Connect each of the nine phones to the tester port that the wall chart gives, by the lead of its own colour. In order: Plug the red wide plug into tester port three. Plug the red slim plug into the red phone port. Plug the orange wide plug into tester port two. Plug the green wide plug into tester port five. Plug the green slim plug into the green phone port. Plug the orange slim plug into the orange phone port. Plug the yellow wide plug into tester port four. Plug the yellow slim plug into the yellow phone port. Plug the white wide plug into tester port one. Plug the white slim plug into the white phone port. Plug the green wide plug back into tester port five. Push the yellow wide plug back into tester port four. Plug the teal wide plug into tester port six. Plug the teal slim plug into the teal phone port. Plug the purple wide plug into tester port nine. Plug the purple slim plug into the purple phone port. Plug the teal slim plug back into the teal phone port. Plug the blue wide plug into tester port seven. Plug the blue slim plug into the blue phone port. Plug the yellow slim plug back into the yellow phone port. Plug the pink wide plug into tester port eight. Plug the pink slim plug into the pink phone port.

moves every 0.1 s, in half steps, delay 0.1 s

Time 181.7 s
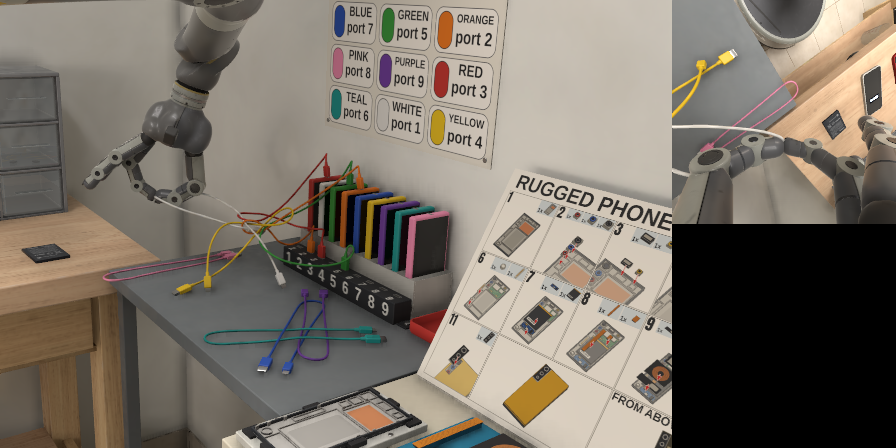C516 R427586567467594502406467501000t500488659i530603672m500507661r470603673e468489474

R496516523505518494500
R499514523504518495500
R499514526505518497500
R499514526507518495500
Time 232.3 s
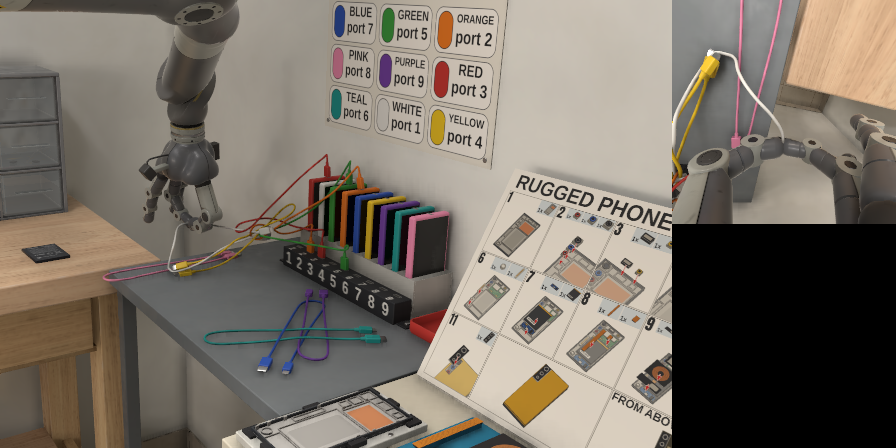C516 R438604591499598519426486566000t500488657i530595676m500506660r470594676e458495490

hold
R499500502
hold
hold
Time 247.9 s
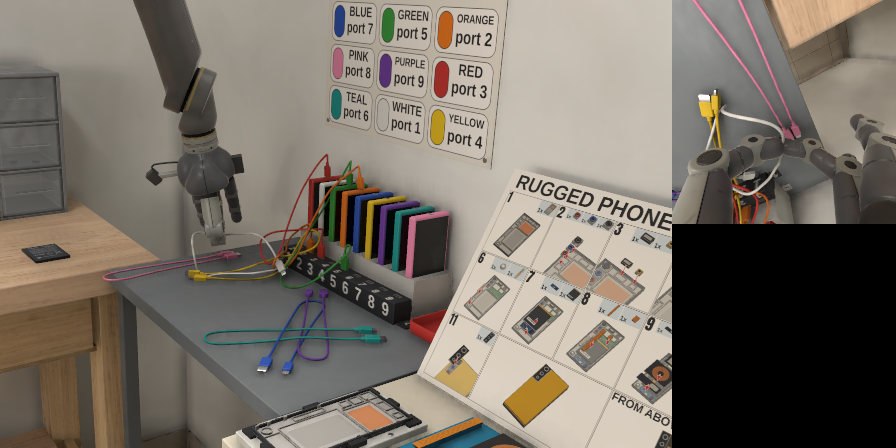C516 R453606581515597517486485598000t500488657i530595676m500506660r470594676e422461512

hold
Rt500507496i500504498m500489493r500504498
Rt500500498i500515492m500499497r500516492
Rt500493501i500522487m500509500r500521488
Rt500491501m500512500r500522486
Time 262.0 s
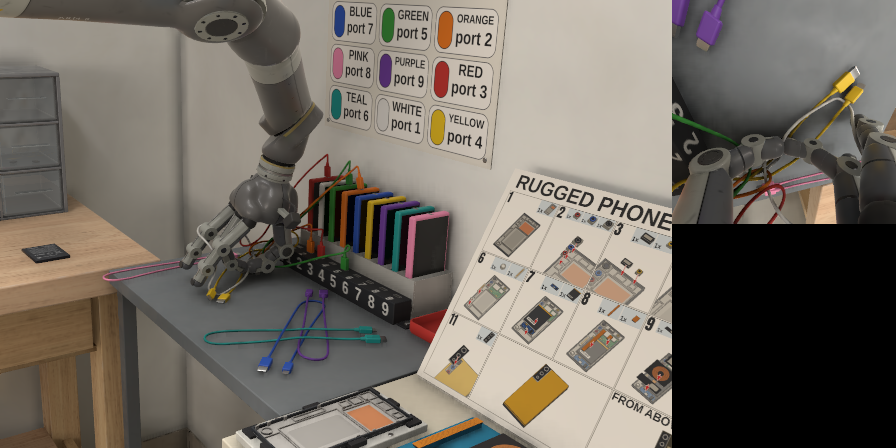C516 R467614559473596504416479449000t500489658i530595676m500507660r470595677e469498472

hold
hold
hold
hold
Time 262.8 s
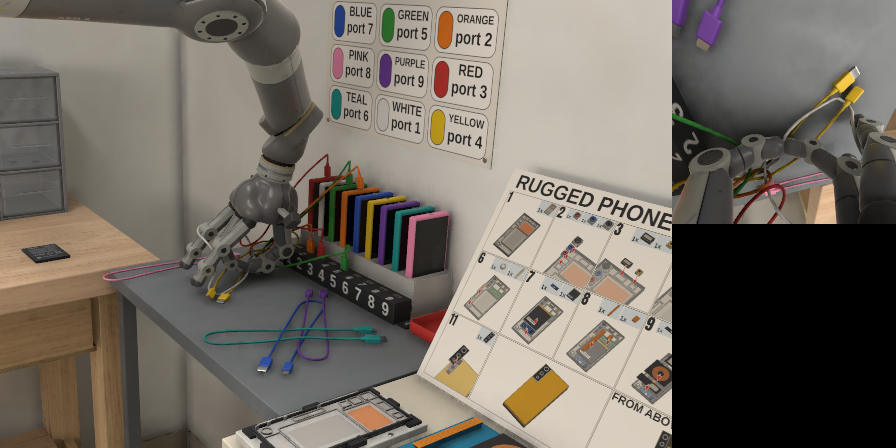C516 R467614559473596504416479449000t500489658i530595676m500507660r470595677e469498472

hold
hold
hold
hold
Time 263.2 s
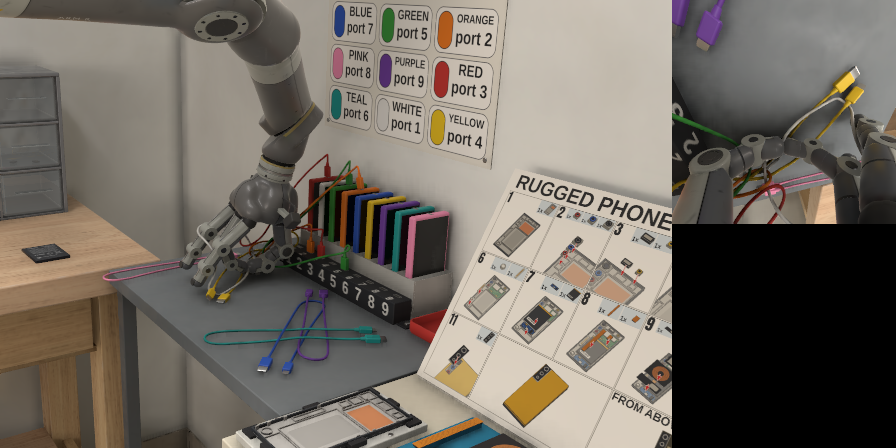C516 R467614559473596504416479449000t500489658i530595676m500507660r470595677e469498472

hold
hold
hold
hold
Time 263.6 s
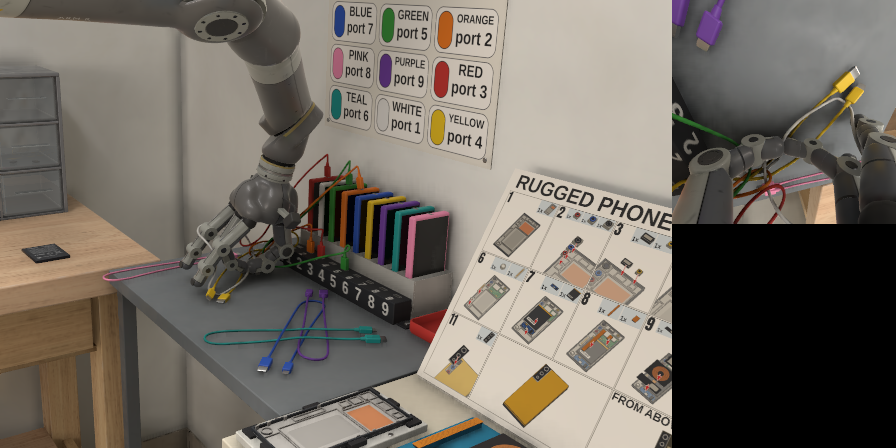C516 R467614559473596504416479449000t500489658i530595676m500507660r470595677e469498472

hold
hold
hold
hold
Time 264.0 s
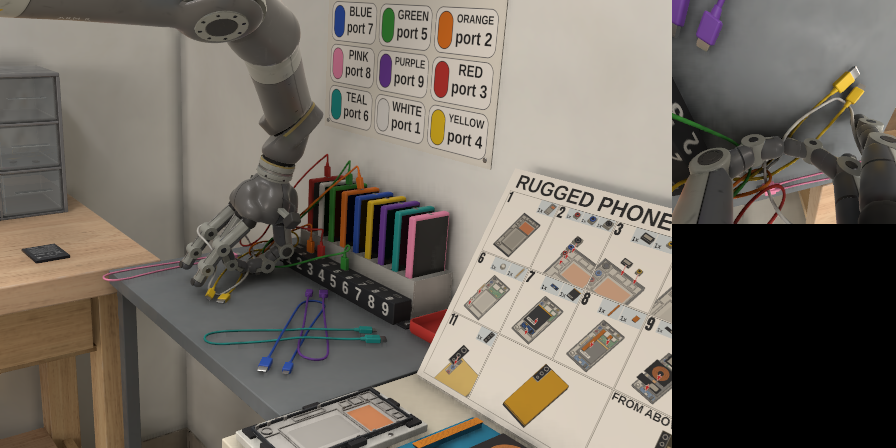C516 R467614559473596504416479449000t500489658i530595676m500507660r470595677e469498472

hold
hold
hold
hold
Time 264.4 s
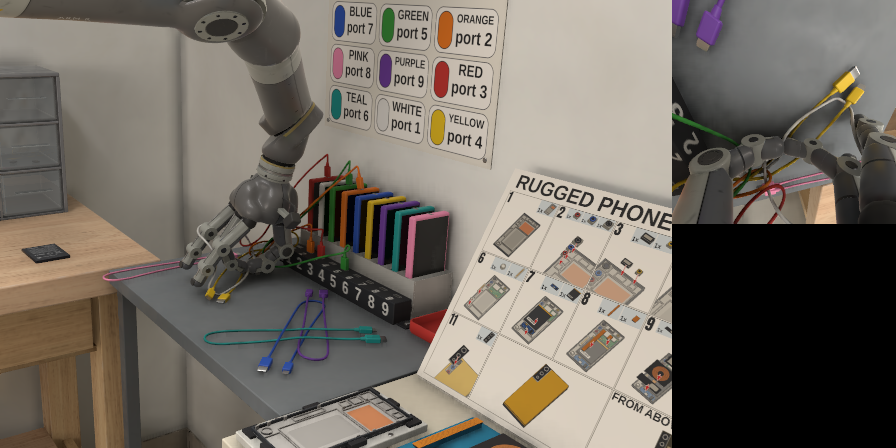C516 R467614559473596504416479449000t500489658i530595676m500507660r470595677e469498472

hold
hold
hold
hold
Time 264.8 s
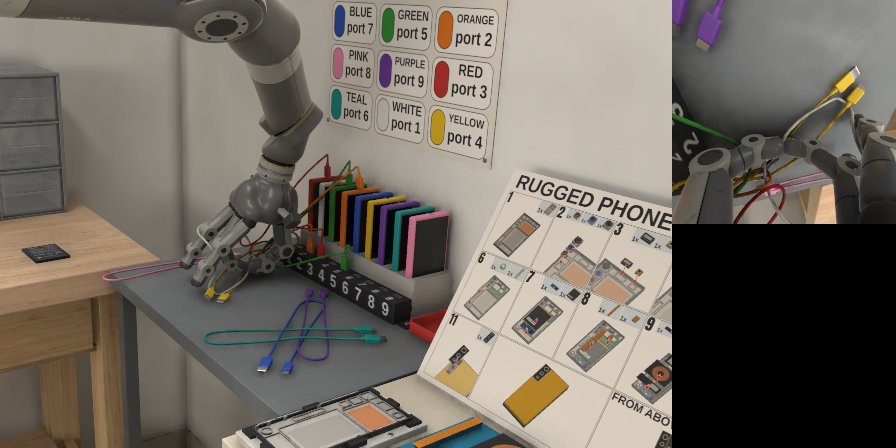C516 R467614559473596504416479449000t500489658i530595676m500507660r470595677e469498472

Rt500504497r500501499
Rt500500498i500509495m500498497r500509495
Rt500494499i500520488m500506499r500522487
Rt500491500i500520488m500511500r500522486
Rt500491501i500516489m500510500r500516489
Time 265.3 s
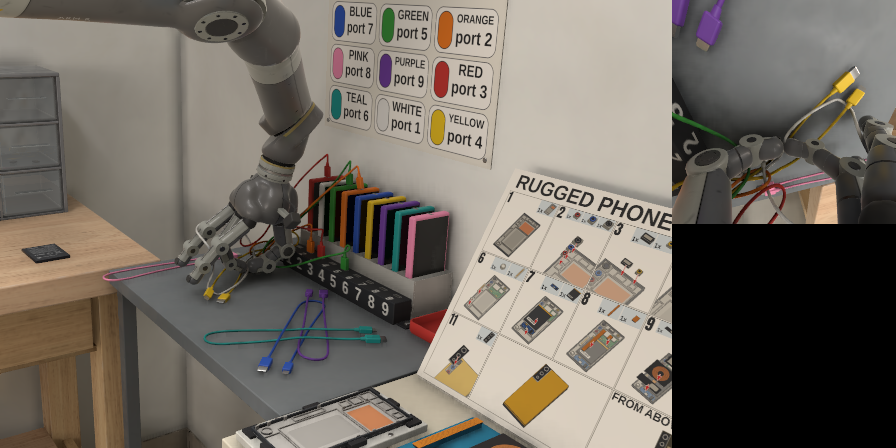C516 R467614559473596504416479449002t500486657i530608669m500511660r470609669e469498472

Rt500493501i500512491r500512491
Ri500509492m500503500
Rt500499500i500506495
Rr500501499
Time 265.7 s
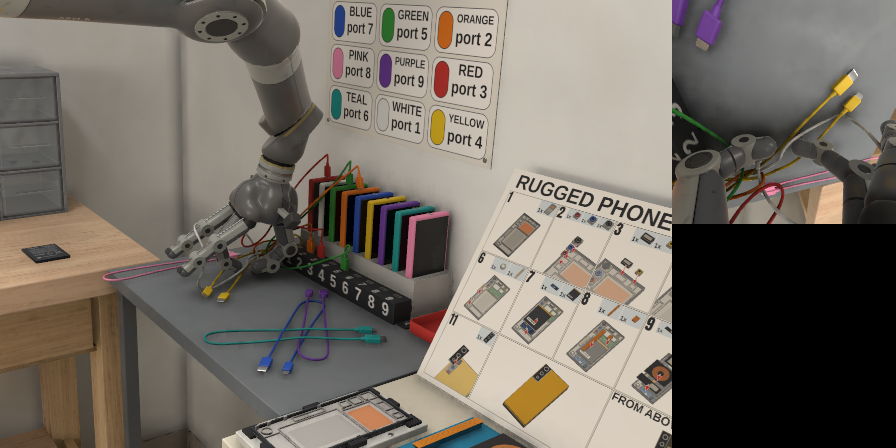C516 R467614559473596504416479449017t500478658i530623658m500519660r470624657e469498472

Rt500501500
R500498500500502500500
R498490499503510497500r500502498
R498480499502520494500
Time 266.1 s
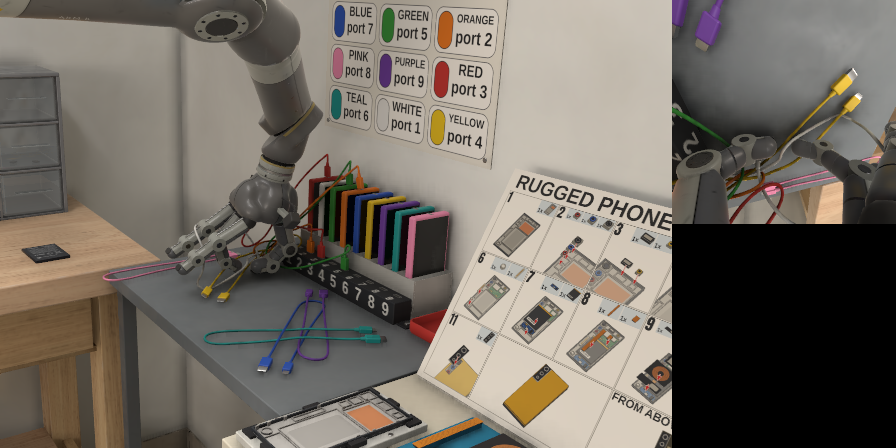C516 R467613559474596505415479451017t500479658i530625657m500519660r470623659e469498472

R500470497502528491500e507454480
R500466500505532491500
R500470503508534491500m500499500
R503474503507534492500
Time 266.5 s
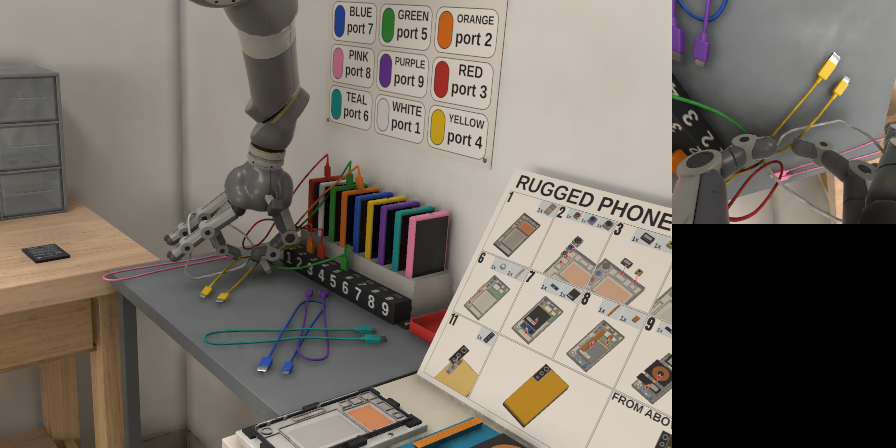C516 R467607559482598513405487470016t500479658i530625657m500519660r470623659e470488468

R503474505508534494500
R505476507510536495500
R503478505508536497500
R503478505508534497500
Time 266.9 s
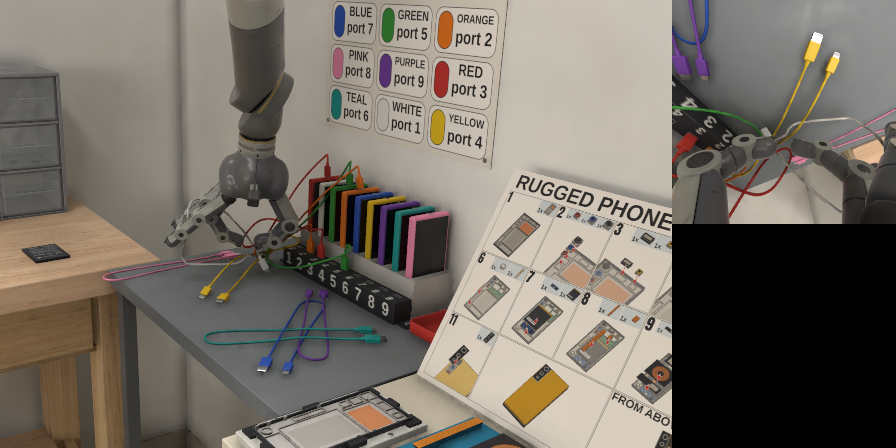C516 R468602561492597523400492497016t500479658i530625657m500518660r470623659e469476467

R505478507510534495500
R503478508508534494500
R503478508508534494500
R502480507507532495500e459448533
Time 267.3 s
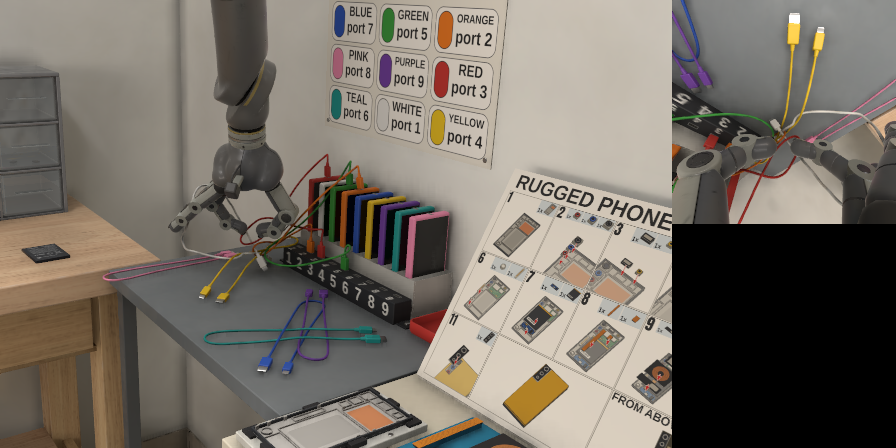C516 R469597563503595530403495524016t500479658i530625657m500518660r470623659e463463471

R502484504505524497500
R503490503504516498500r500503497
R503494503501508498500
hold
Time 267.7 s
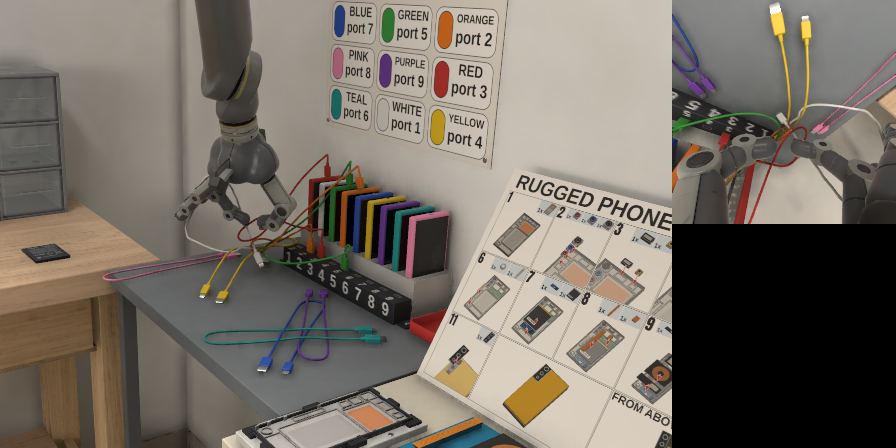C516 R470594563510594532408496540016t500479658i530625657m500518660r470623659e455454477

Rr500504496
hold
Rr500503497
hold
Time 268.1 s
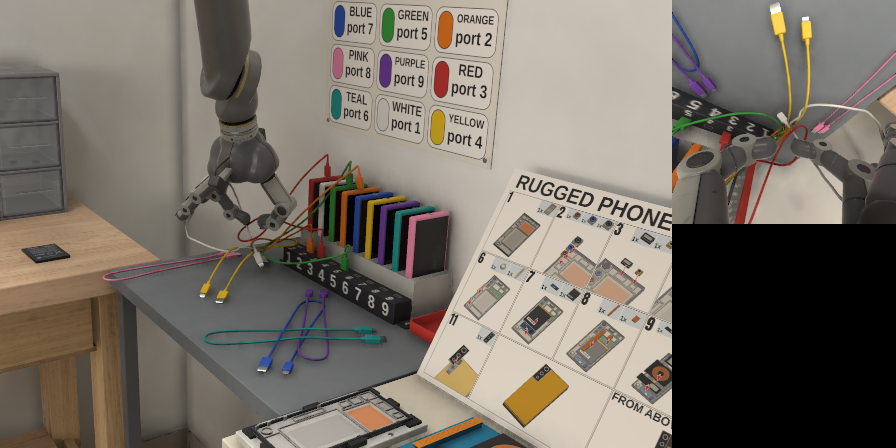C516 R470594564510594532408496540016t500479658i530625657m500518660r470623659e455454478

R500494497498500496500
R502486491494498489500
R503478487487496481500
R506472481482496474500r500504496
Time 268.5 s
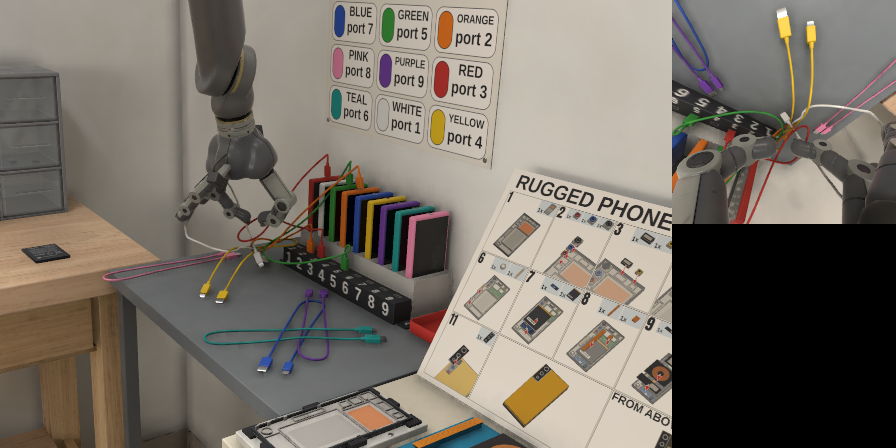C516 R471592562515594529408503539016t500479658i530625657m500518660r470622659e451451480

R507468480482494472500r500505495
R508468481482494472500
R512468476482496474500r500506494
R516466472484494481500r500506493
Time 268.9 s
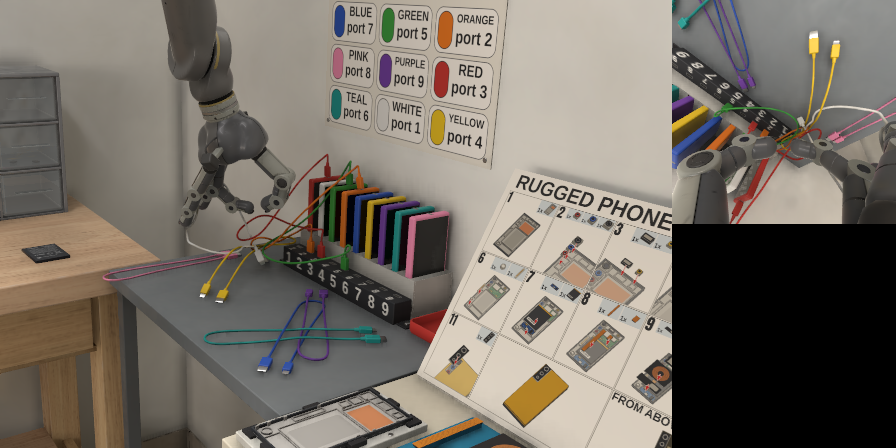C516 R473585557533592518409526533016t500479658i530625657m500518660r470623659e438442488

R520466464488492487500r500507493
R524464460491494489500r500507493
R521468460491494489500r500506493
R519472466491494492500r500504494
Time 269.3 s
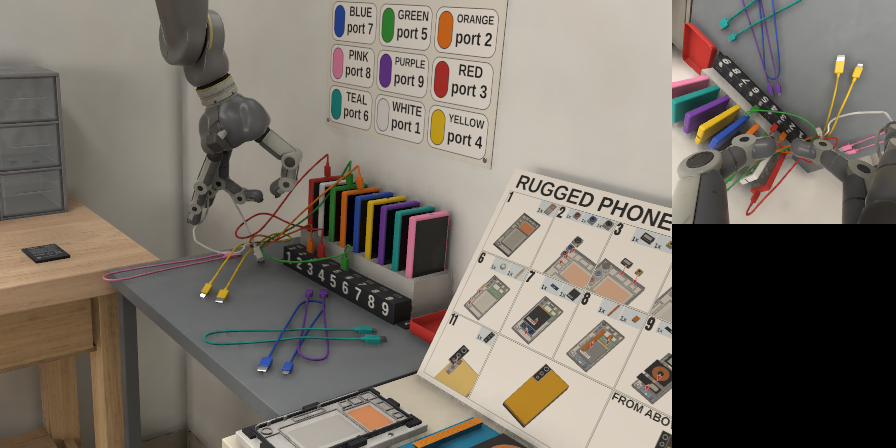C516 R478577549542590513411538526016t500479658i530625657m500518660r470626655e432435487

R514480478494496495500r500503495
Rr500504494
R501498498r500502497
Rr500502498
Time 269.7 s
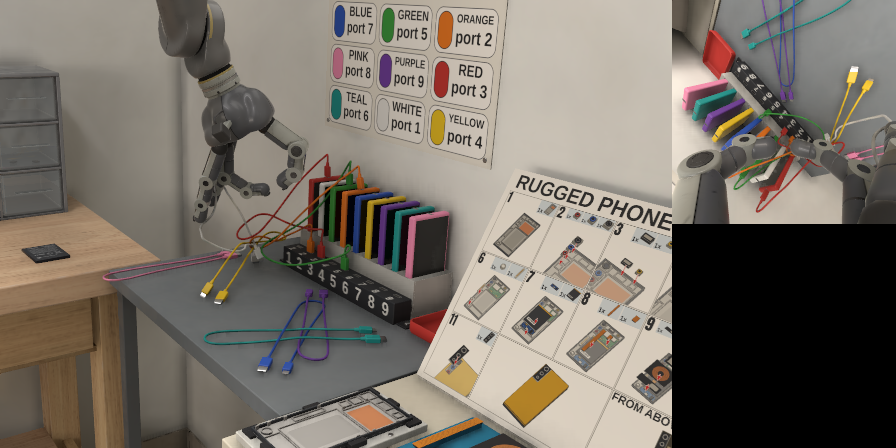C516 R480574545545589511412542522016t500479658i530625657m500518660r470625656e431432484

Rr500502498
Rr500503498
Rr500502498
Rr500500499
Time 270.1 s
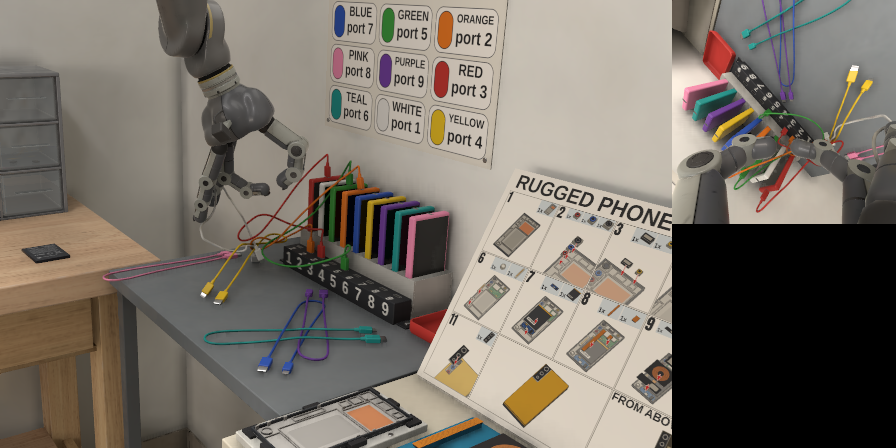C516 R480574545545589510412542522016t500479658i530625657m500518660r470625657e431432484

hold
hold
Rr500501500
hold
